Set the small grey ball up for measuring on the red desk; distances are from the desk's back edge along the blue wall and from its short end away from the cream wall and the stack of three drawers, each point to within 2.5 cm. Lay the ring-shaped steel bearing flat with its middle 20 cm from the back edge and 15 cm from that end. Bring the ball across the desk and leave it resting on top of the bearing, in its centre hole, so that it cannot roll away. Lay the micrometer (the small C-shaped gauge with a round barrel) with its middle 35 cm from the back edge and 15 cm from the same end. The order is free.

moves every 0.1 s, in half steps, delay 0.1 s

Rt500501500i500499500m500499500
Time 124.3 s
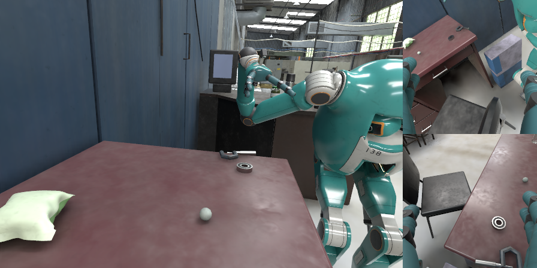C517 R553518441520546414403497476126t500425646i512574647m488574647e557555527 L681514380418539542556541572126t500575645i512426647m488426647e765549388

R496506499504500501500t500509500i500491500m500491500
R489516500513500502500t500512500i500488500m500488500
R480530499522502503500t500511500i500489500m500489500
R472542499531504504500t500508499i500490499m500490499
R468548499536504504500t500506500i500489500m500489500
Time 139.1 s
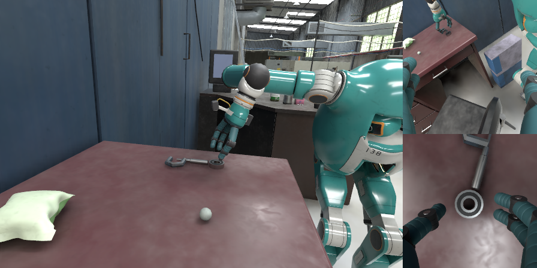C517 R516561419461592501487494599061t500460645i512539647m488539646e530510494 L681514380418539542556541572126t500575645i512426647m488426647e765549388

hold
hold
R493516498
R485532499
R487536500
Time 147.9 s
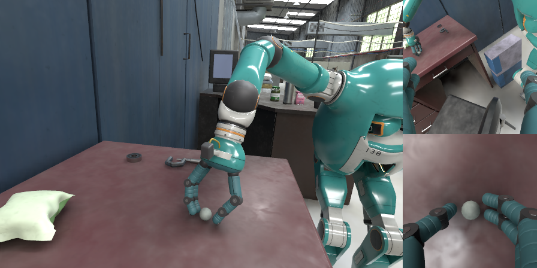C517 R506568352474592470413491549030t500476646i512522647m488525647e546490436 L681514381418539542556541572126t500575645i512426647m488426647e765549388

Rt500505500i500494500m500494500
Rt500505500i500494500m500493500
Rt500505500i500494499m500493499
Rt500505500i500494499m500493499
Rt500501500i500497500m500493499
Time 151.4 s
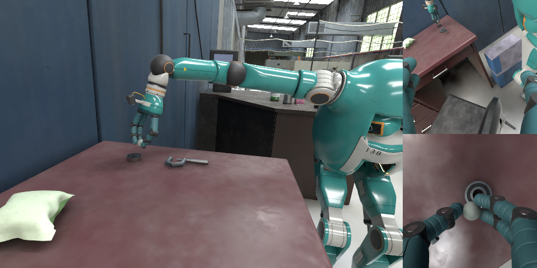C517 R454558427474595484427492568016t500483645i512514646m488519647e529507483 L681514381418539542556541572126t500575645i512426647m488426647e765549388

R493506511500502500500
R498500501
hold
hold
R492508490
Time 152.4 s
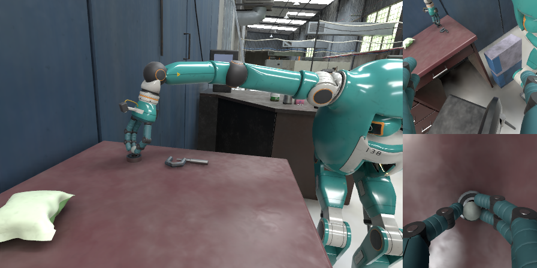C517 R449563425473595484428491569016t500483645i512514646m488519647e529508473 L681514381418539542556541572126t500575645i512426647m488426647e765549388

R500514500t500503499i500498499m500497499
Rt500499500i500501500m500501500
Rt500498500i500502500m500502500
Rt500497500i500503500m500503500
Rt500497500i500504500m500505501
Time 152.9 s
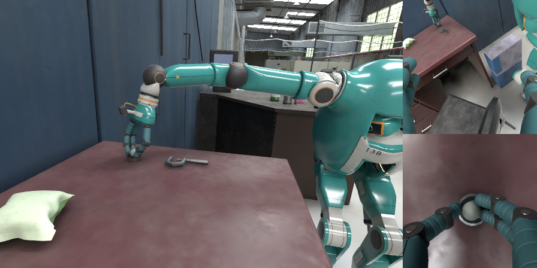C517 R449564425473595484428491569020t500481646i512515647m488520646e528508473 L681514380418539542556541572126t500575645i512426647m488426647e765549388

Rt500494500i500509500m500508501
Rm500509501
Rm500509501
Rm500507501
Rt500499500m500506501
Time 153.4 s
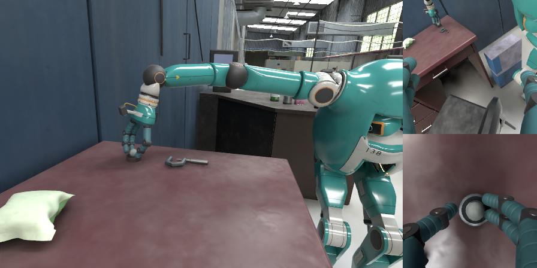C517 R449564425473595484428491569034t500475646i512524647m488528646e528509473 L681514381418539542556541572126t500575645i512426647m488426647e765549388

Rm500504500
hold
Rm500501500
hold
Rm500500501
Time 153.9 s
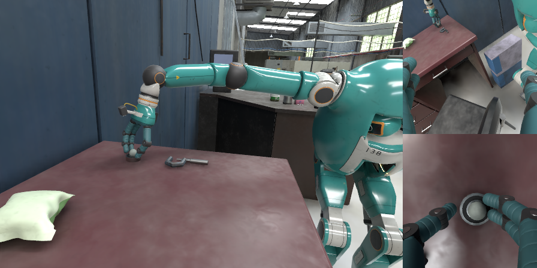C517 R449564425473595485428491569036t500474646i512524647m488530646e528509473 L681514381418539542556541572126t500575645i512426647m488426647e765549388

Rm500499501
Rm500498501
hold
hold
Rm500499500
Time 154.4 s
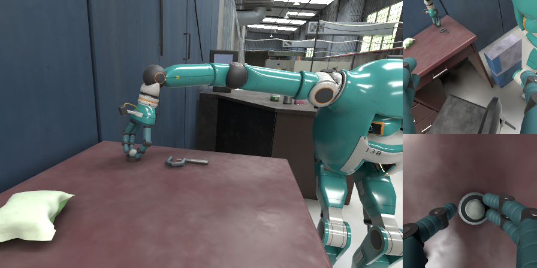C517 R449564425473595485428491569035t500474646i512524647m488528647e528508473 L681514381418539542556541572126t500575645i512426647m488426647e765549388

hold
hold
hold
R499480498t500493500i500507500m500506500
R500460500t500486500i500514500m500513500
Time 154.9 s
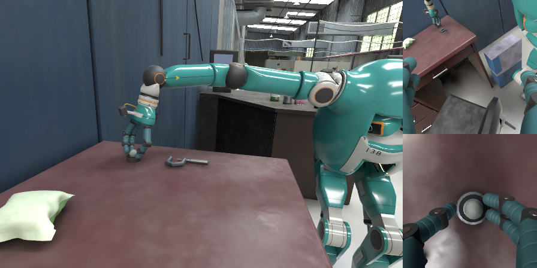C517 R449563425473595485428491569037t500473646i512525647m488529647e528508473 L681514381418539542556541572126t500575645i512426647m488426647e765549388

R503454503498500501500t500488500m500510500e503480509
R508462506499500503500m500505500e502486525
R511466507
R510464505499500504500
R512464504
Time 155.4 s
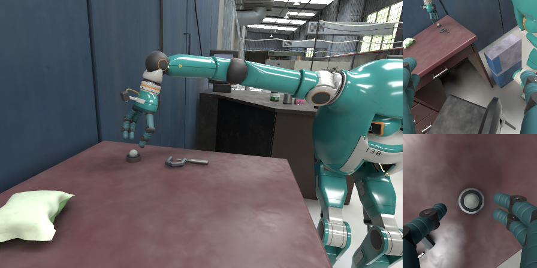C517 R451553425472595484428490569059t500461646i512538647m488538647e529505478 L681514380418539542556541572126t500575645i512426647m488426647e765549388

R524460508498500505500
R536456511498498505500
R541452515498500505500
R548452515498500505500
R550452516498500507500
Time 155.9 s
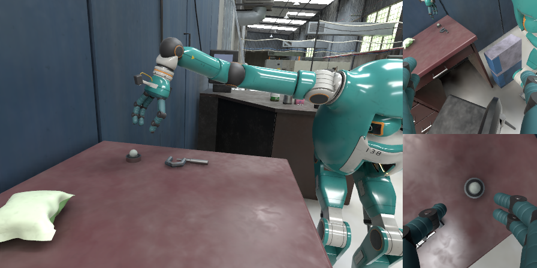C517 R461542428467593482429488569060t500461646i512538647m488538647e529509491 L681514380418539542556541572126t500575645i512426647m488426647e765549388

R543458514498500507500
R533468509
R519482506
R507494502500500500500
hold
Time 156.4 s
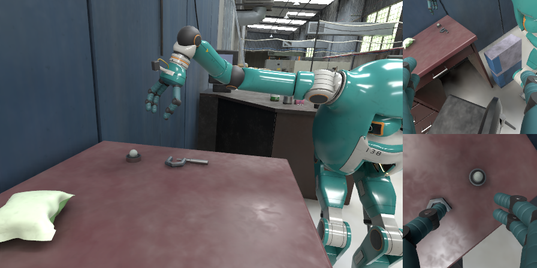C517 R468535431464591481429486569060t500461646i512538647m488538647e531511497 L681514381418539542556541572126t500575645i512426647m488426647e765549388

hold
hold
hold
R499500498
hold
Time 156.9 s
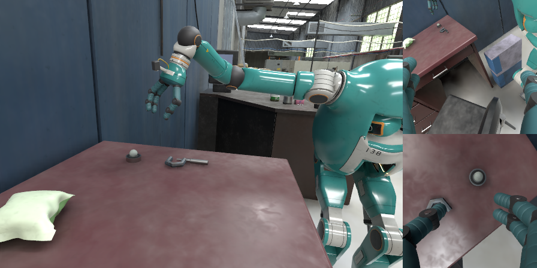C517 R468535430464591481429486569060t500461646i512538647m488538647e530511497 L681514381418539542556541572126t500575645i512426647m488426647e765549388

hold
hold
hold
hold
hold
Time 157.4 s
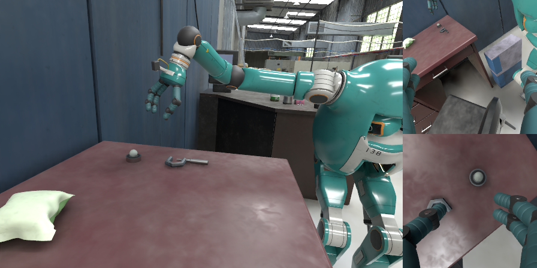C517 R468535430464591481429486569060t500461646i512538647m488538647e530511497 L681514381418539542556541572126t500575645i512426647m488426647e765549388

done
